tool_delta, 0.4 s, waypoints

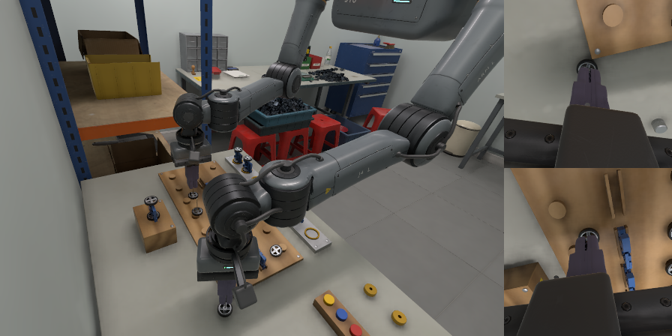R -128 436 590, 0 100 0, 89 0 45, 1. L -7 444 274, 0 100 0, 99 0 12, 1. Base. Camera 481, 5 53 84, 100 -9 0

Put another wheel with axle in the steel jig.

R500507466500500499499 L511514460500500494499 B500500500
